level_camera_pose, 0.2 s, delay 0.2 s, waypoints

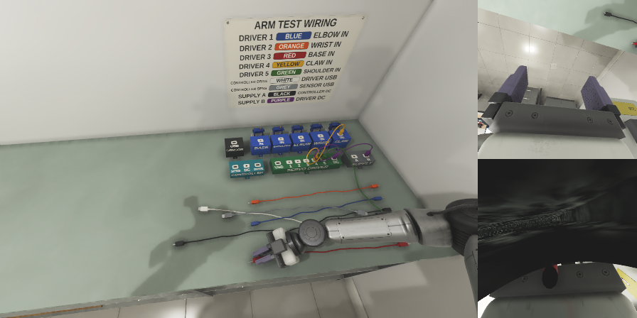R 63 626 114, -85 47 -25, 29 0 -96, 11. L -386 254 10, 0 100 0, 98 0 17, 94. Base. Head -10 52. Camera 1472, 0 79 62, 100 0 0
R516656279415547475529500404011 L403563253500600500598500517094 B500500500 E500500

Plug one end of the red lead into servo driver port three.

R518647281416547474529500404000 L404563252 B501500500 E504500
